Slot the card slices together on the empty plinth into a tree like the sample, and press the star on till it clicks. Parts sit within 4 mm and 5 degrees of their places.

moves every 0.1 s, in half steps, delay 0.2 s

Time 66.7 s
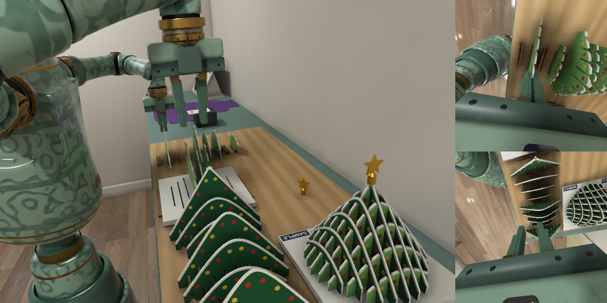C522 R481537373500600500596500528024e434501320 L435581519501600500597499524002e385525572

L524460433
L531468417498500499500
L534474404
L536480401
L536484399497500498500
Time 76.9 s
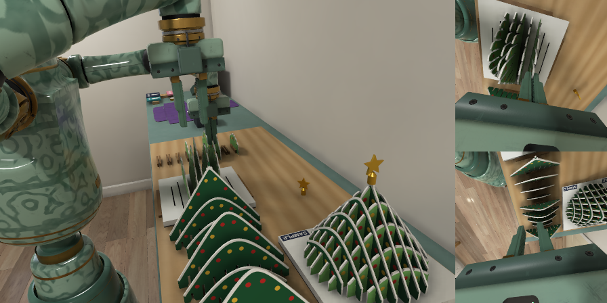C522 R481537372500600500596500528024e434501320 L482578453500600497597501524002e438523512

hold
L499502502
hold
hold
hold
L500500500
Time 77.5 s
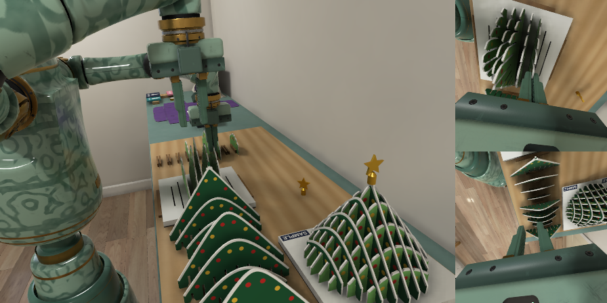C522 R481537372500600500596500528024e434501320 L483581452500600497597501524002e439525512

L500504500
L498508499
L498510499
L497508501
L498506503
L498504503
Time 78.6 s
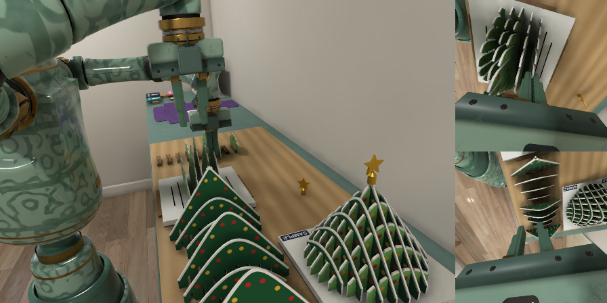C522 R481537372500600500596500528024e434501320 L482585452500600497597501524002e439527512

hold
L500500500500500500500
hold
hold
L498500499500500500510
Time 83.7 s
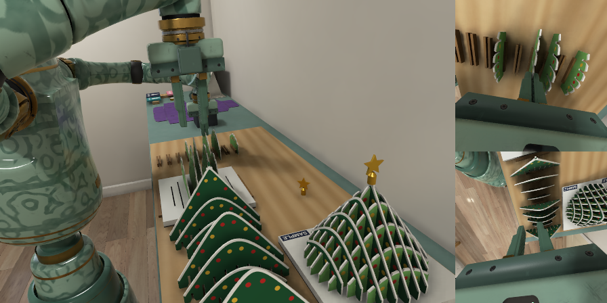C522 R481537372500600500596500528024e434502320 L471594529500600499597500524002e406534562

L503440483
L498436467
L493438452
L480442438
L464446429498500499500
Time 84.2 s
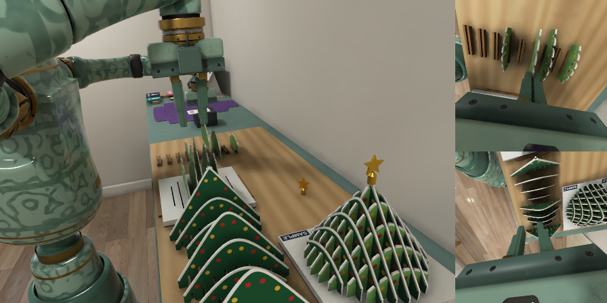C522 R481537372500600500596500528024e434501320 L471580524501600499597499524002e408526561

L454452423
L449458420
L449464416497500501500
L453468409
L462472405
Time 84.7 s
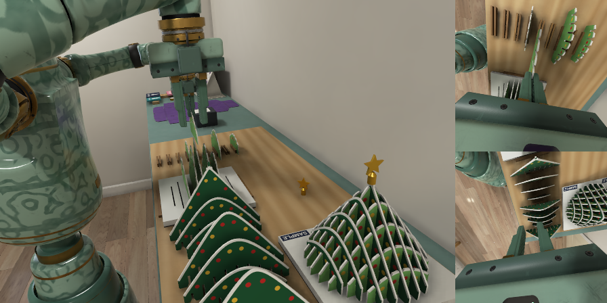C522 R481537372500600500596500528024e434501320 L459566501502600499597498524002e411516558

L471476401497500501500
L481482400
L490488396e553482431
L499498396e554496425
L505510397497500498500e550500420
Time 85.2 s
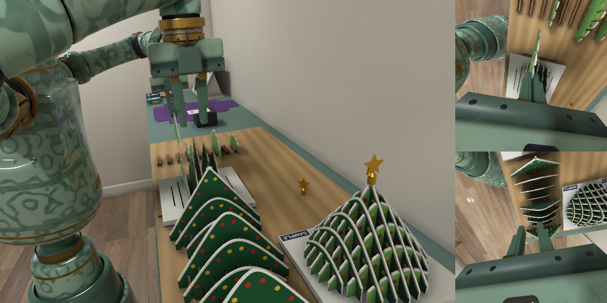C522 R481537372500600500596500528024e434501320 L452561475501600498597499524002e423508543

L508522408e542510425
L510534421
L511550435
L510564450
L508570465
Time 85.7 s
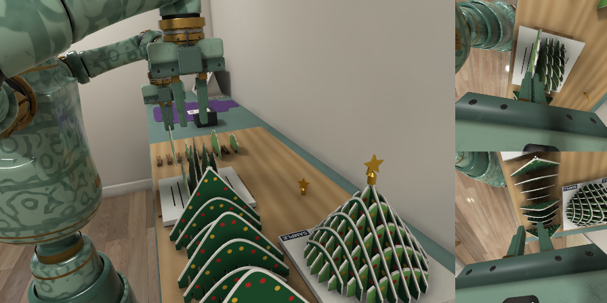C522 R481537372500600500596500528024e434501320 L453567453502600497597499524002e434512523

L506570478
L503562490498500499500
L500550496
L498534499
L500520500
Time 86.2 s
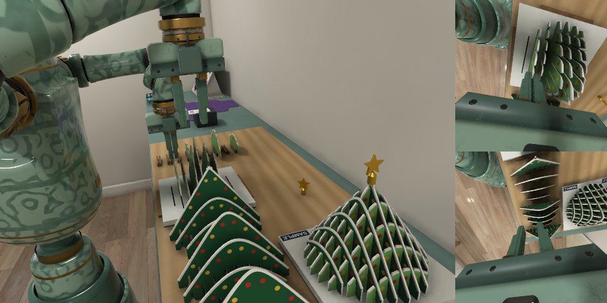C522 R481537372500600500596500528024e434501320 L455586445502600496597499524002e437524518

hold
L499502502
hold
hold
hold
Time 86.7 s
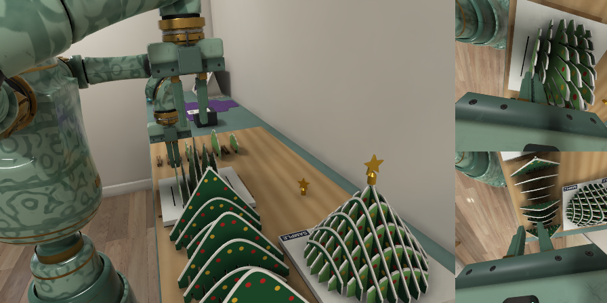C522 R481537372500600500596500528024e434501320 L455589446502600496597499524002e437526518

L500502500
L500504500
L500508500
L500510500
L499508502
L498506503
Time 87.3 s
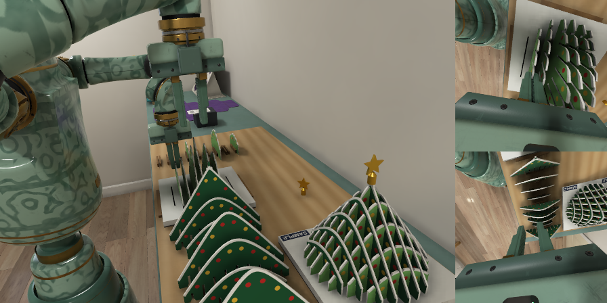C522 R481537372500600500596500528024e434501320 L456590445502600496597499524002e437527518

L497506505
L498506503
L500508500
L501508498503500502500
L500508496506500501500
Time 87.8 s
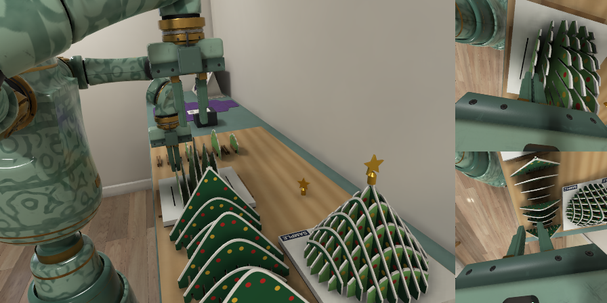C522 R481537372500600500596500528024e434501320 L455592446502600496597499524002e437528518

L500508496
L499506497503500499500
hold
hold
L500498500500500500510
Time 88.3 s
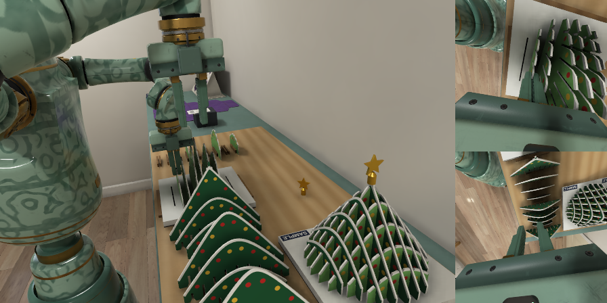C522 R481537372500600500596500528024e434501320 L456594445502600500597499524002e438529515

L500498500500500500506
hold
hold
hold
L497488501
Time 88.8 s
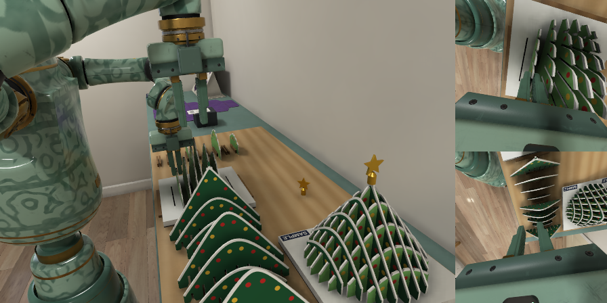C522 R481537372500600500596500528024e434501320 L456594445501600500597499524006e438529515

L497474501
L501452503
L502436508e498462508
L505430519
L507432532
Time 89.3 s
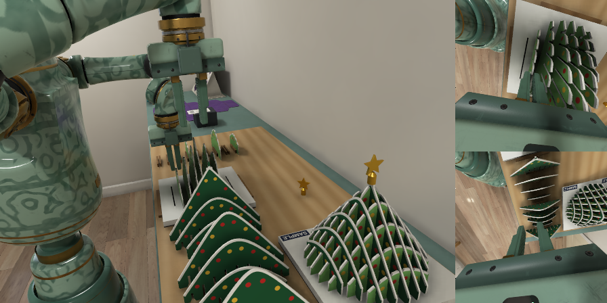C522 R481537372500600500596500528024e434501320 L456585446502600500597499524006e437522517

L512442548
L517454563
L520468578
L524480592
L526492600
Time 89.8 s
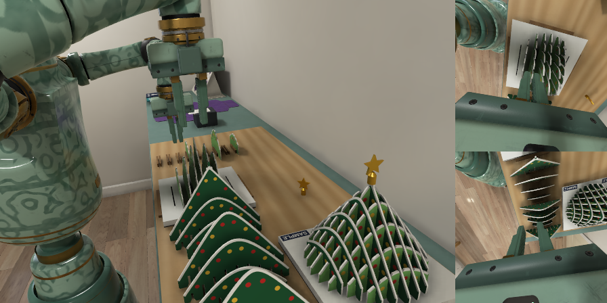C522 R481537372500600500596500528024e434501320 L460570461502600499597499524006e432514529

L526500600
L527504598
L528506601502500501518
L528510601e467528546
L528512601e467528541
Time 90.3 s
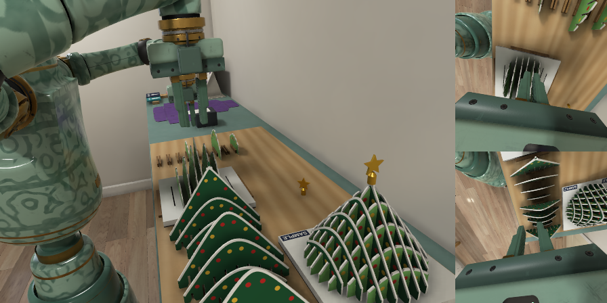C522 R481537372500600500596500528024e434501320 L467570485501600499597499524007e423517546

L529514599
L527516598
L526522595
L526528593
L523534582
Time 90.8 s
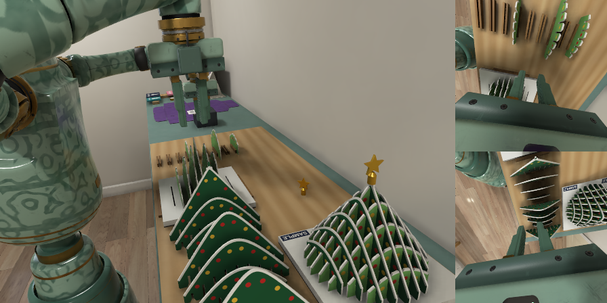C522 R481537372500600500596500528024e434501320 L475574513501600499597499524024e414524555

L518538565
L511540545
L506540526
L503532511500500500500
L502522501
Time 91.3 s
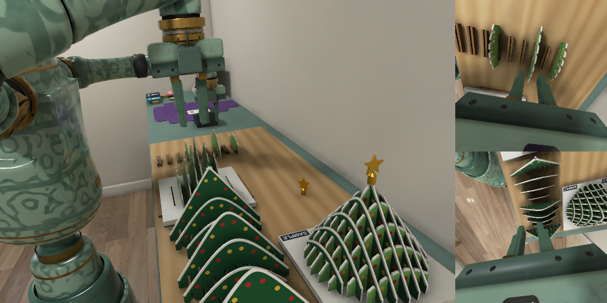C522 R481537372500600500596500528024e434501320 L480584531501600499597499524024e412531558

L501512498
L500502500
hold
hold
L498512499
L498524499
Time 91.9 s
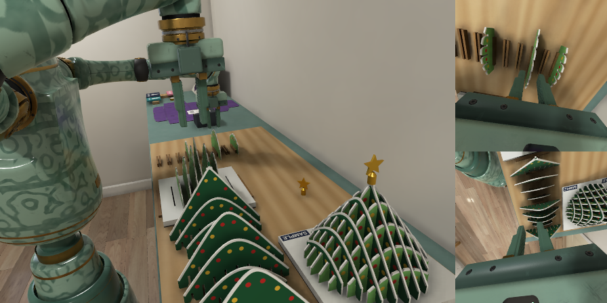C522 R481537372500600500596500528024e434501320 L481588532501600499597500524024e412532557

L498528499
L497524501
L498516499
L500508500
hold
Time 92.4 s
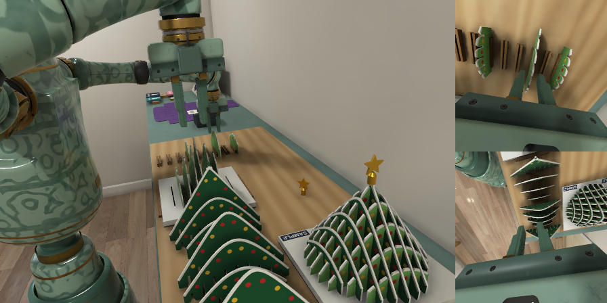C522 R481537372500600500596500528024e434501320 L480594531501600499597500524024e412536557

hold
L497498501500500500476
hold
hold
hold
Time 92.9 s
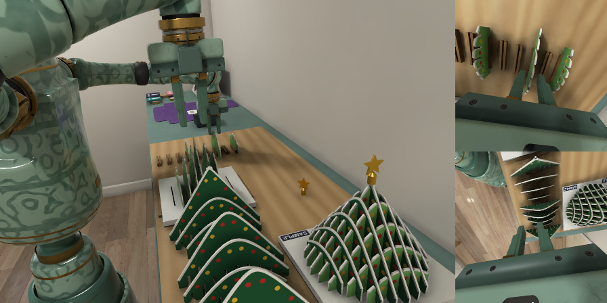C522 R481537372500600500596500528024e434501320 L480595532501600499597500524002e412536557

L500496500
L500484500
L499472497
L500462488
L501456473
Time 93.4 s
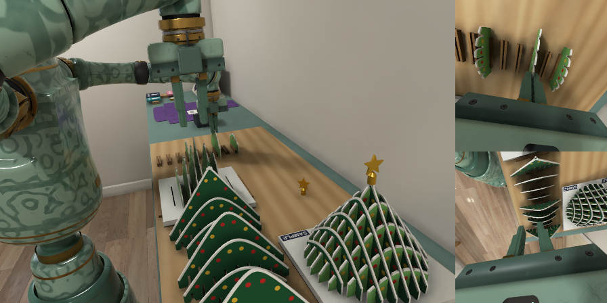C522 R481537372500600500596500528024e434501320 L480591531501600499597500524002e412534557

L504456452
L506458428
L508466408497500501500
L509474399
L511480396
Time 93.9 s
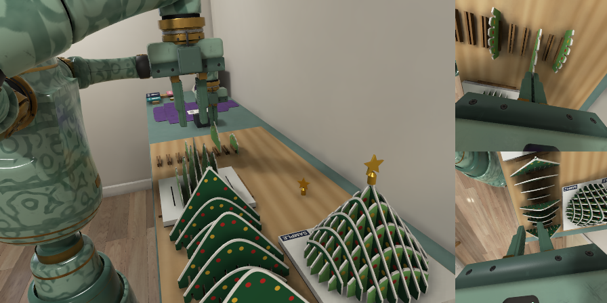C522 R481537372500600500596500528024e434501320 L482580513500600499597500524002e418528552

L510486393498500499500
L510490393
L510492393498500499500
L510494393496500500500
L509498395
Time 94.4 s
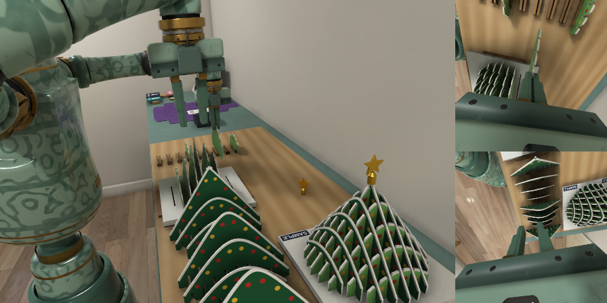C522 R481537372500600500596500528024e434501320 L485577484500600498597500524002e430525536

L510504398
L509510402
L508520417
L506526437
L504532461
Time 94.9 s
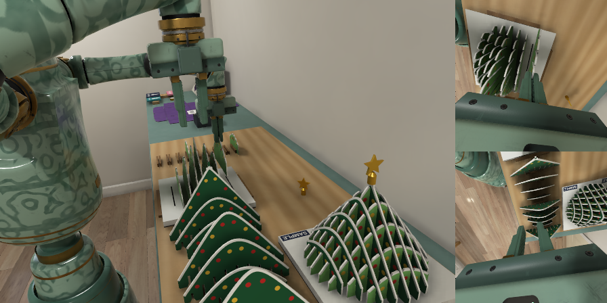C522 R481537372500600500596500528024e434501320 L487580460500600497597501524002e438526515

L501536478498500499500
L500530491
L499520497
L498508499
hold
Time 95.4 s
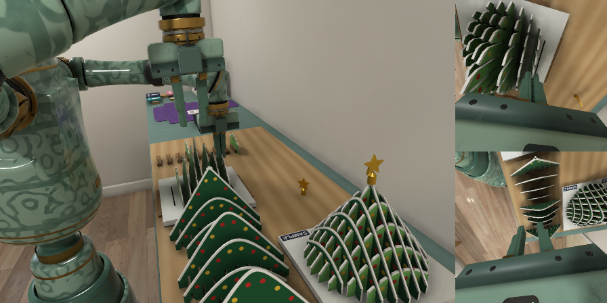C522 R481537372500600500596500528024e434501320 L488588453500600496597501524002e439531510

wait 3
L499500502
L501502503
L499504502
L500508500
L500510500
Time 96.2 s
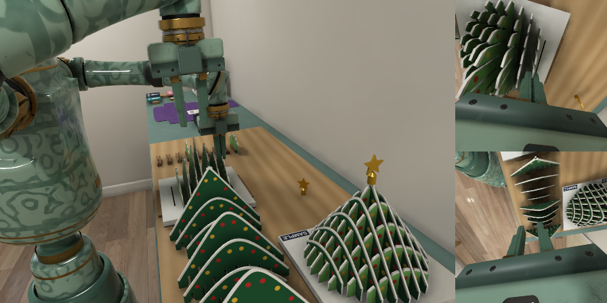C522 R481537372500600500596500528024e434501320 L488589454500600496597501524002e439531510

L499508502
L497504505
L497504505
L497506501
L499510497503500499500
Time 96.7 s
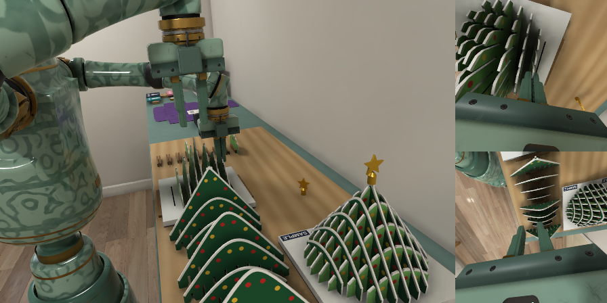C522 R481537372500600500596500528024e434501320 L488591454500600496597501524002e438533510

L499510497504500500500
L500508496504500500500
L499506497504500500500
L498504499
hold
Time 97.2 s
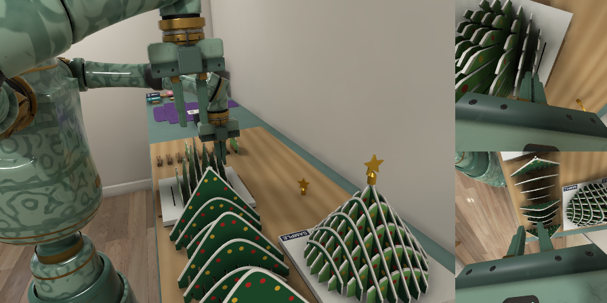C522 R481537372500600500596500528024e434501320 L488594453500600499597500524002e439534508

hold
L500498500500500500510
L500498500500500500506
hold
hold
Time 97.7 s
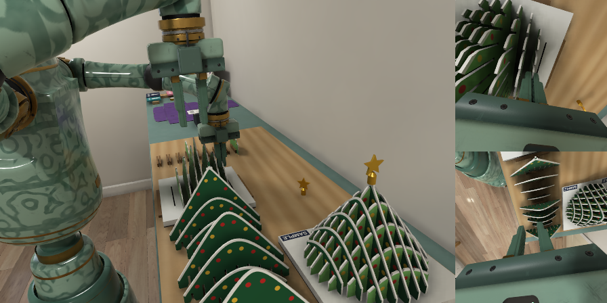C522 R481537372500600500596500528024e434501320 L488594453500600499597500524006e439534507

hold
L497488501
L497474501
L497456505
L494440510
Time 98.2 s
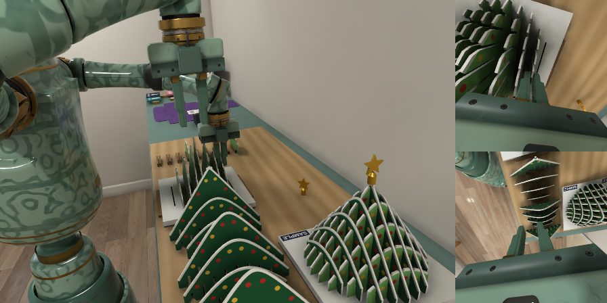C522 R481537372500600500596500528024e434501320 L488592453500600499597500524006e439532508

L489438524
L482442536
L472452553
L466464568
L458478582
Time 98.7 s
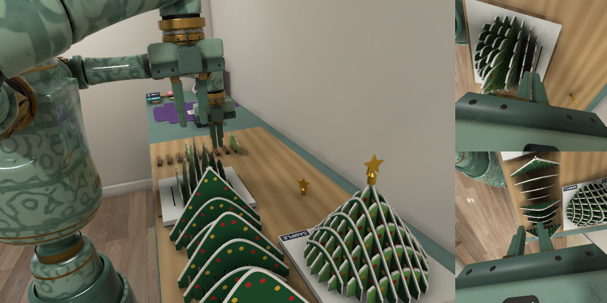C522 R481537372500600500596500528024e434501320 L485577460501600499597499524006e437523518

L453488591
L451500594
L451508594
L451514594
L450518596501500503518
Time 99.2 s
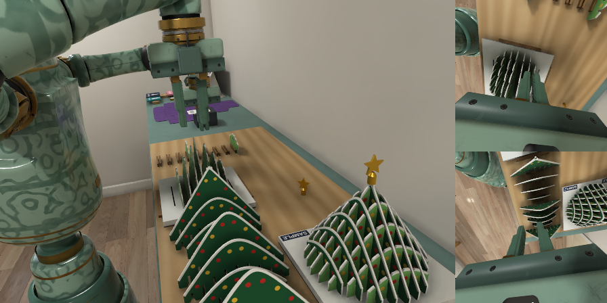C522 R481537372500600500596500528024e434501320 L472574485501600499597499524006e426521542

L451522594
L453526591
L454532589500500500500
L456538586
L461544572
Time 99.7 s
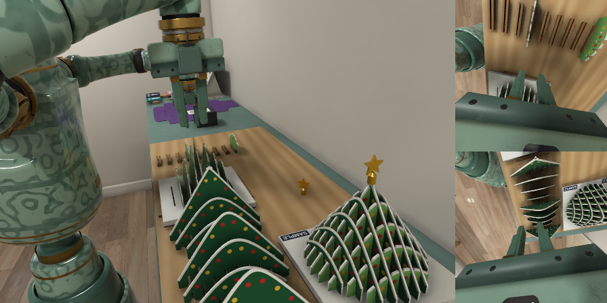C522 R481537372500600500596500528024e434501320 L461579508501600499597499524024e407526562

L470548557
L479546537
L489544519
L495534509
L498522503
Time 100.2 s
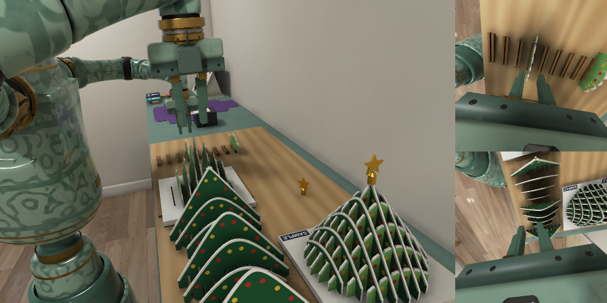C522 R481537372500600500596500528024e434501320 L453592524501600499597499524024e394533568

L500510500
hold
hold
hold
L498512499
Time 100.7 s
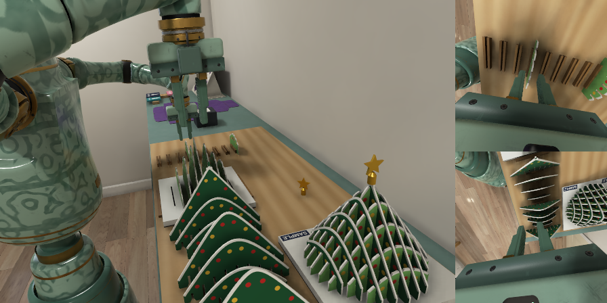C522 R481537372500600500596500528024e434501320 L453596525501600499597499524024e394534568

L498526499
L500528500
L500524500
L498516499
L500508500
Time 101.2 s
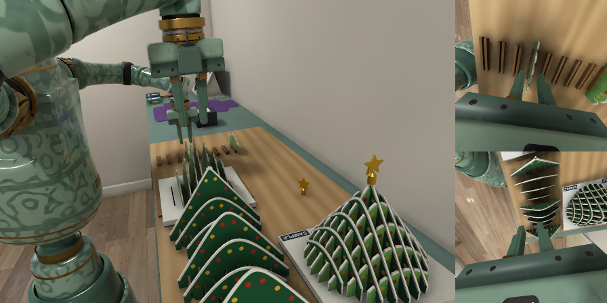C522 R481537373500600500596500528024e434501320 L453601525501600499597499524024e394537568

hold
hold
L498498499500500500476
hold
hold
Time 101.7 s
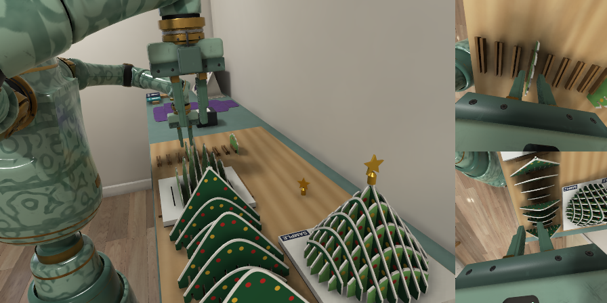C522 R481537372500600500596500528024e434501320 L453603525501600499597499524013e394538568

hold
L500498500
L500486500
L498472499
L500460491
L502454480
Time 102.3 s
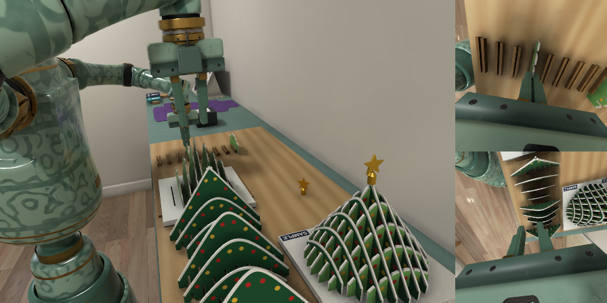C522 R481537372500600500596500528024e434501320 L453600525501600499597499524002e394536568

L502454460
L498460443
L485466425
L474470412497500501500
L469476404
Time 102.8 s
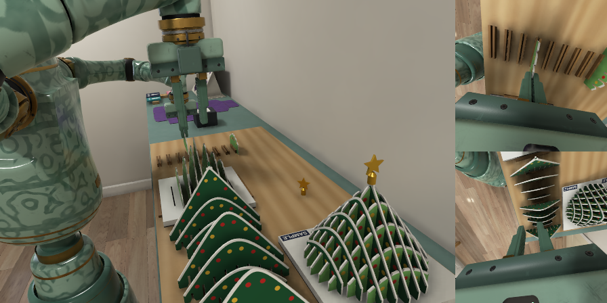C522 R481537372500600500596500528024e434501320 L453590515501600499597499524002e401531565

L470482403497500501500
L478486400496500500500
L486490398
L496492394
L503494394497500498500
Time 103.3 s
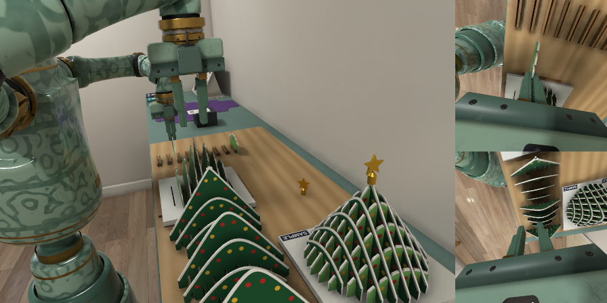C522 R481537373500600500596500528024e434501320 L445584485501600497597500524002e417527554

L506498396
L511500398
L516508406
L519516414497500498500
L515526428
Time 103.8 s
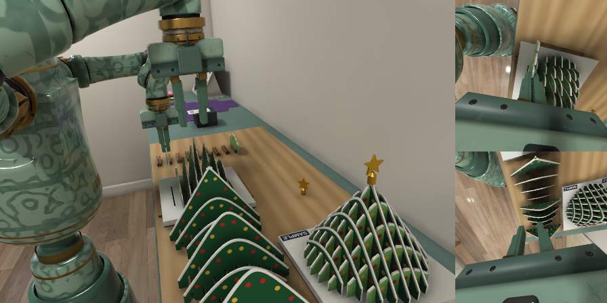C522 R481537372500600500596500528024e434501320 L447584457501600497597500524002e433525530

L513532448
L508538470
L503540486
L501532494e498534496
L501520498
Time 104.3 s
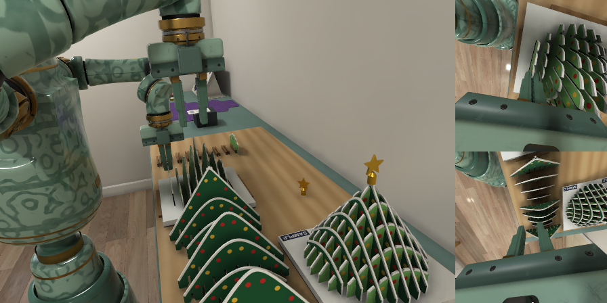C522 R481537372500600500596500528024e434501320 L450592444502600495597500524002e437532518

hold
L499502502
hold
hold
hold
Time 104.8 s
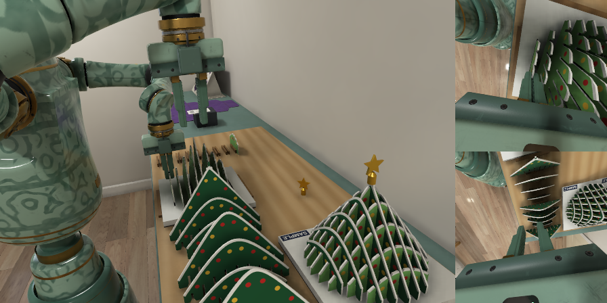C522 R481537372500600500596500528024e434501320 L450596444502600495597499524002e436535518

L500500500
L500502500
L500506500
L498508499
L497508501
L498506503
L498506503
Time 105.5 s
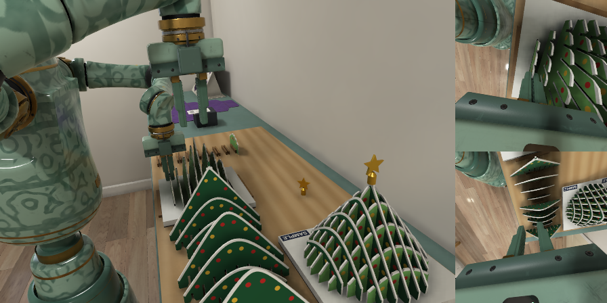C522 R481537372500600500596500528024e434501320 L451598444502600495597499524002e436536518

L499506502
L500508500
L501508498503500502500
L501508498506500501500
L501508498506500501500
